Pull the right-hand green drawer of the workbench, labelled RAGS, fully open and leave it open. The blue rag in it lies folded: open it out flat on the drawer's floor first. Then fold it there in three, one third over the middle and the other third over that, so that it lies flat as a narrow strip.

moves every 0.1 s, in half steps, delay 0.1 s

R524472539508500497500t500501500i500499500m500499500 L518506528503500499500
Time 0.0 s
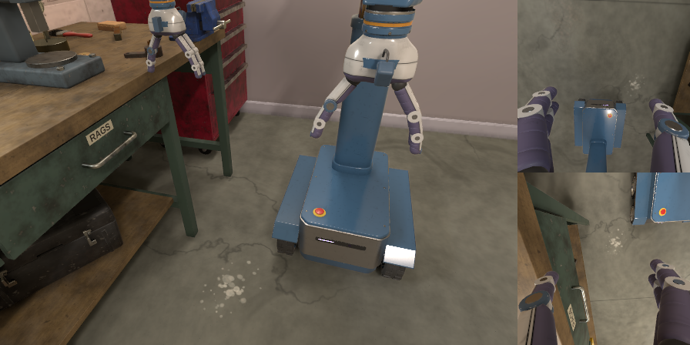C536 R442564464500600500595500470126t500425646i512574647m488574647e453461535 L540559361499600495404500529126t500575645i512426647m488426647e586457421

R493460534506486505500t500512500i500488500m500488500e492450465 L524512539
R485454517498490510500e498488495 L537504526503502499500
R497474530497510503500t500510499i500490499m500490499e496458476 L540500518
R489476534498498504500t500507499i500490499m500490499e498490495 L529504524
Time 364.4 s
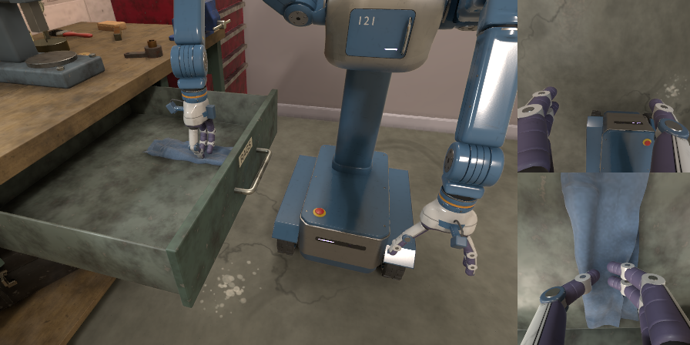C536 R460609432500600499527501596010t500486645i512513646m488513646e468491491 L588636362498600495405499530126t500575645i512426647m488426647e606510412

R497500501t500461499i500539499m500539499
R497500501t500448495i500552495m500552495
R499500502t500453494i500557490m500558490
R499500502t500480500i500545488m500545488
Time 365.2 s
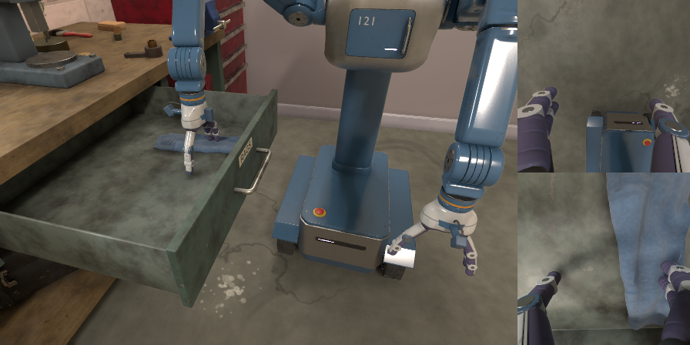C536 R459609428500600499527501596126t500431646i512576643m488576642e470491487 L588636362498600495405499530126t500575645i512426647m488426647e606510412

R497498501
R499498502i500496501m500496501
R498498499i500497501m500497501
R498498499m500497501
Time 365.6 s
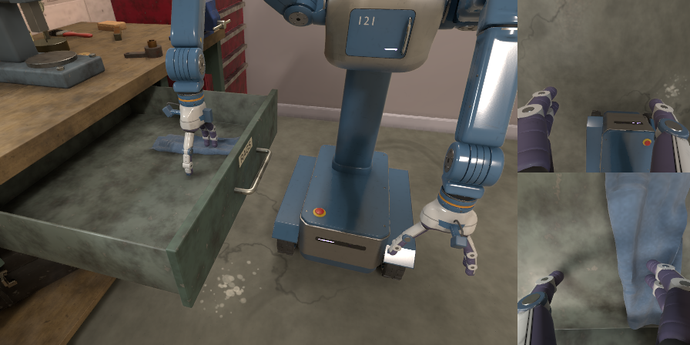C536 R458609427500600499527501596117t500433646i512567646m488567646e471490485 L588636362498600495405499530126t500575645i512426647m488426647e606510412

R498498504500500500500i500498501m500497501
R499498506i500498501
hold
hold
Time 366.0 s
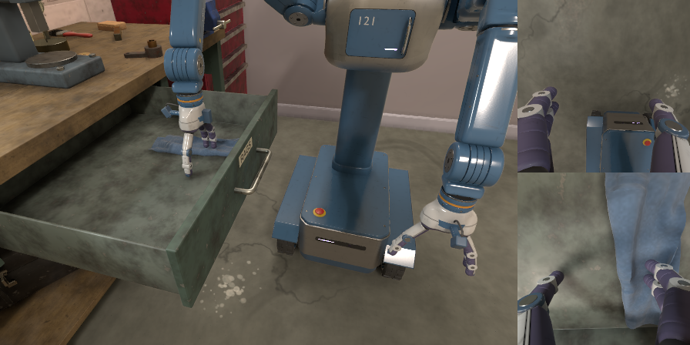C536 R458609426500600499527501596116t500433646i512566647m488566647e472490484 L588636362498600495405499530126t500575645i512426647m488426647e606510412

R499482506
R498466508
R498454514i500500501m500499500
R495450524i500501500m500501500
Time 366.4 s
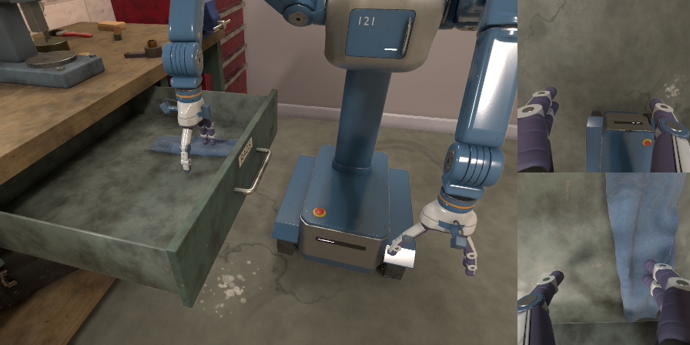C536 R458605426500600499527501596115t500433646i512565647m488565647e472489486 L588636362498600496405499530126t500575645i512426647m488426647e606510412

R491450533
R488454541503500499500
R488458541
R490464535
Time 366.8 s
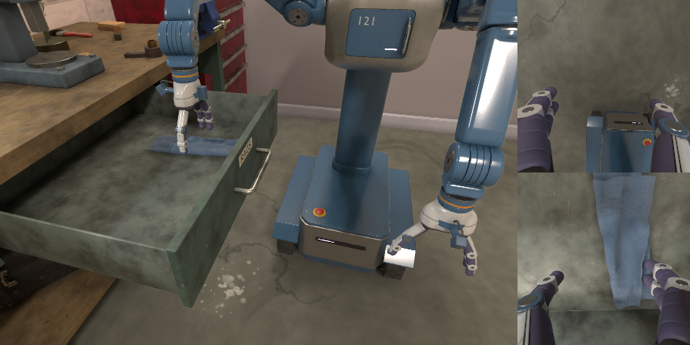C536 R456595432500600499527501596116t500433646i512566647m488566647e468487501 L588636362498600496405499530126t500575645i512426647m488426647e606510412

R495478526
hold
R499498511
hold
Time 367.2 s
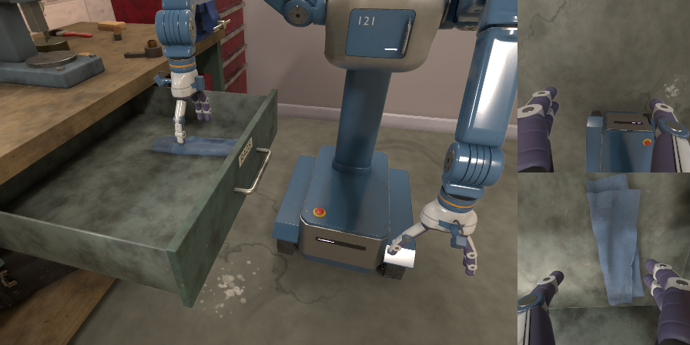C536 R455592434500600499527500596116t500433646i512566647m488566647e466488505 L588636362498600495405499530126t500575645i512426647m488426647e606510412

R499500511m500501500
R502516519
R504536530503498499500
R504554539503496499500
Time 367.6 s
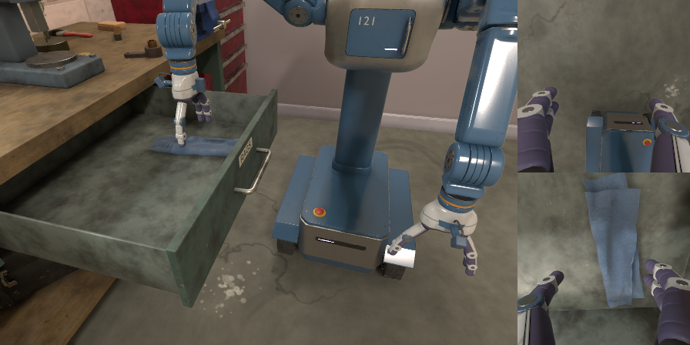C536 R456596436500600500526500596116t500433646i512566647m488567647e465490505 L588636362498600495405499530126t500575645i512426647m488426647e606510412

R503560541502496501500
R503554532500498500500
R503542523
R500532513
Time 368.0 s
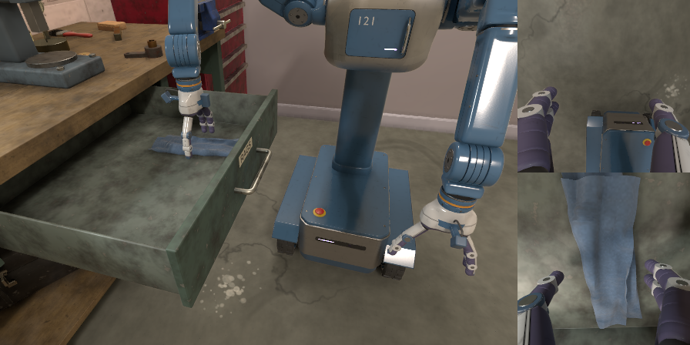C536 R456606440501600500524499597116t500433646i512566647m488567647e461496507 L588636362498600495405499530126t500575645i512426647m488426647e606510412

R501524512
R501512512
R501506512
hold
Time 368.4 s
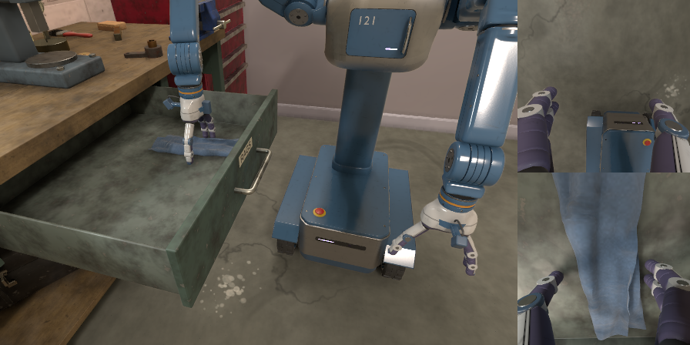C536 R456610441500600500524500597117t500432646i512566647m488567647e461497504 L588636362498600495405499530126t500575645i512426647m488426647e606510412

Rm500499500
R501506512
R508506510
R516506508m500499500
R522506506
R522506506
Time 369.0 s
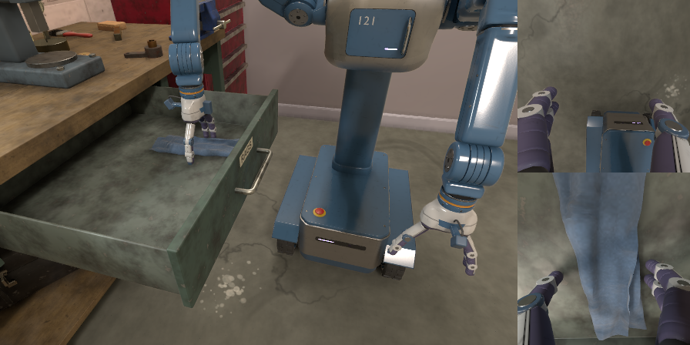C536 R457610440500600500524500597118t500432645i512567647m488567646e461496503 L588636362498600495405499530126t500575645i512426647m488426647e606510412

Rt500501500m500498500
Ri500498500
R506506511501500498500t500502500
Rt500503501m500497501
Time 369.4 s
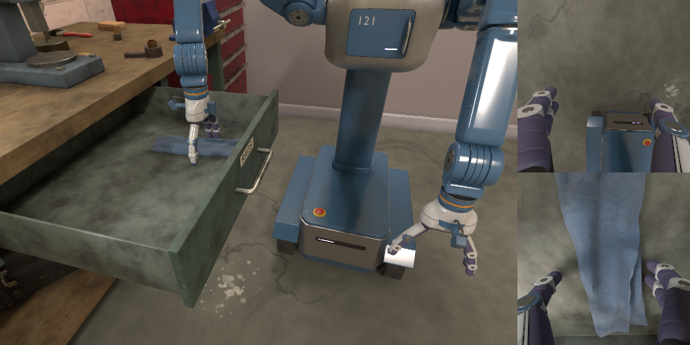C536 R459610439500600500524500597120t500430645i512568646m488567646e463495501 L588636362498600495405499530126t500575645i512426647m488426647e606510412

R504502511i500497501
R504486511501500498500t500504501
R504468511i500497501
R500448509t500502501i500499501m500499501
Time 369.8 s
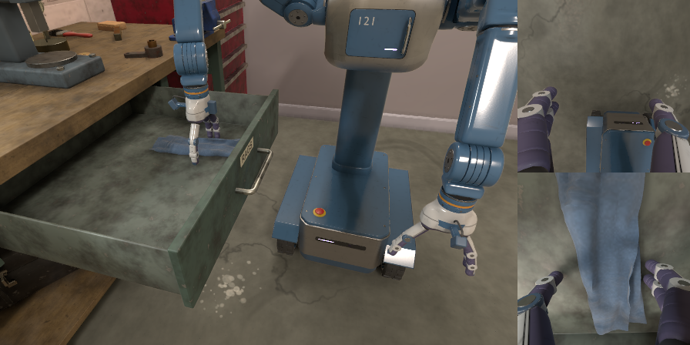C536 R460609439500600501524499597116t500433645i512566647m488566647e463495501 L588636362498600496405499530126t500575645i512426647m488426647e606510412

R500436509t500499500i500501500m500501500
R500428504500502500500
R500424500500504500500
R499418497500504500500
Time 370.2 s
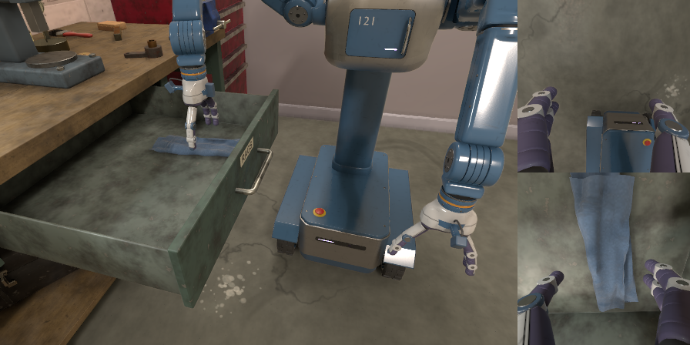C536 R460594438500600500525500597116t500433645i512566647m488566647e465489509 L588636362498600496405499530126t500575645i512426647m488426647e606510412

R499424497501504498500
R498434499
R499450502500502500500
R500474504
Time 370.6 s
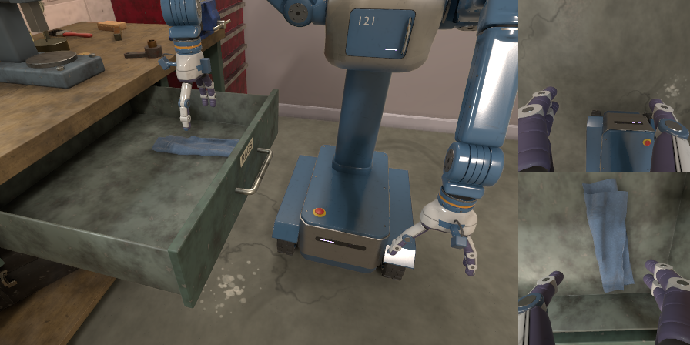C536 R460581436500600500527500596116t500433645i512566647m488566647e469483511 L588636362498600495405499530126t500575645i512426647m488426647e606510412

hold
R500498509
hold
R500496509
R503480503
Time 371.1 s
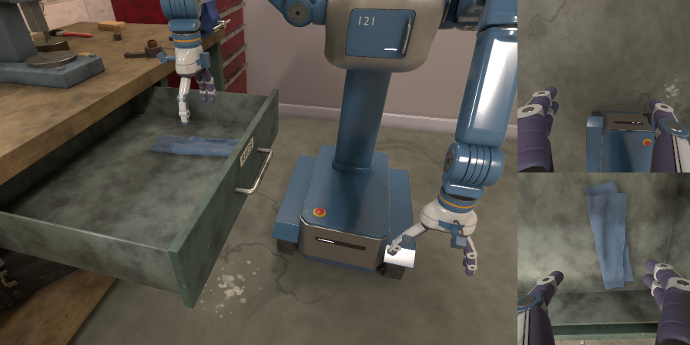C536 R460579436500600500527500596116t500433645i512566647m488566647e470482511 L588636362498600495405499530126t500575645i512426647m488426647e606510412

R506460496503502499500
R511440490505500498500
R515426487505500498500
R516420485505500498500
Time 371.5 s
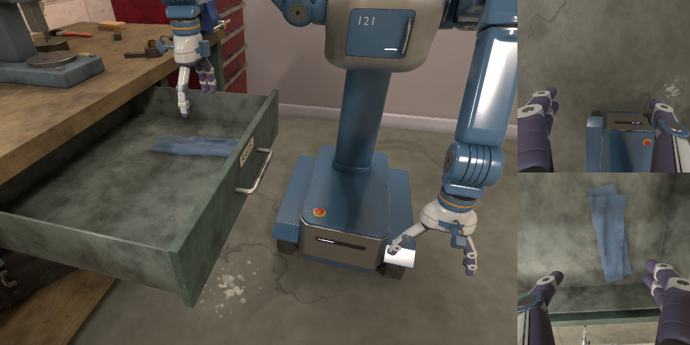C536 R461571433501600502527498596116t500433645i512566647m488566647e474478509 L588636362498600495405499530126t500575645i512426647m488426647e606510412

R515424487505500498500
R511438490505500498500
R508454493
R503474497
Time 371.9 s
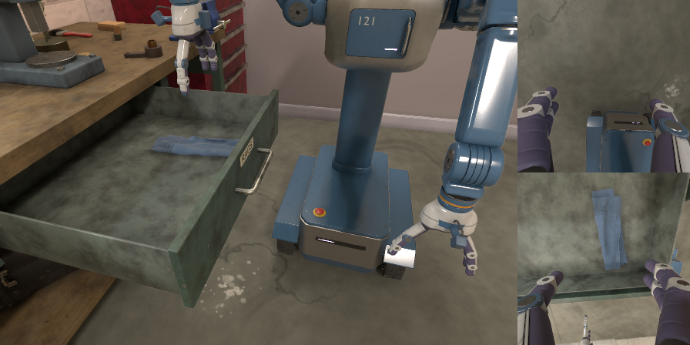C536 R464556430501600506527494596116t500433645i512566647m488566647e484470504 L588636362498600495405499530126t500575645i512426647m488426647e606510412

hold
hold
hold
hold
hold
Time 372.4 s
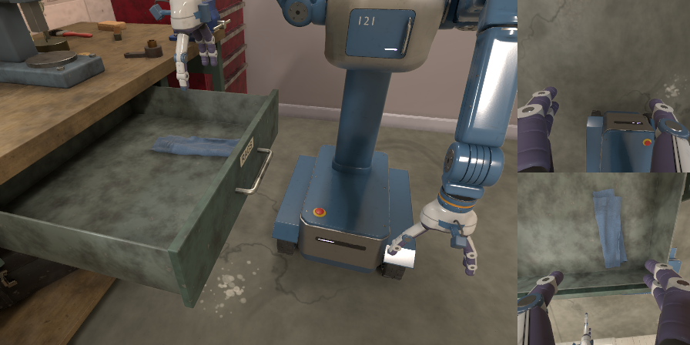C536 R464554429502600506527494596116t500433645i512566647m488566647e486468503 L588636362498600495405499530126t500575645i512426647m488426647e606510412

R500500509
hold
hold
hold
hold
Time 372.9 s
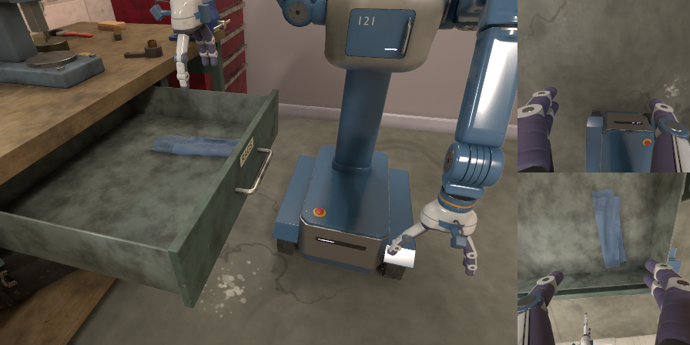C536 R464555430502600506527494596116t500433645i512566647m488566647e486469504 L588636362498600495405499530126t500575645i512426647m488426647e606510412

hold
hold
hold
hold
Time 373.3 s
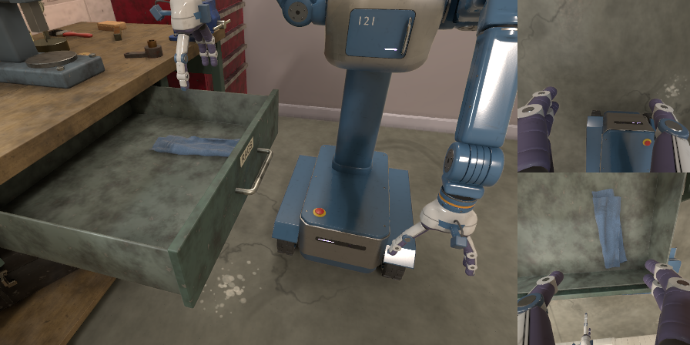C536 R464555429502600506527494596116t500433645i512566647m488566647e486469504 L588636362498600495405499530126t500575645i512426647m488426647e606510412

hold
hold
hold
hold
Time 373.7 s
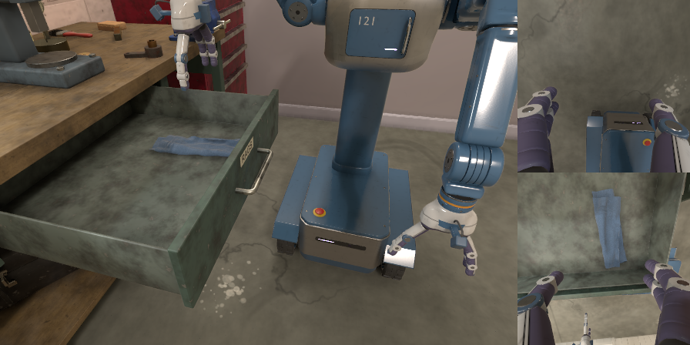C536 R464555429502600506527494596116t500433645i512566647m488566647e486469504 L588636362498600495405499530126t500575645i512426647m488426647e606510412

done
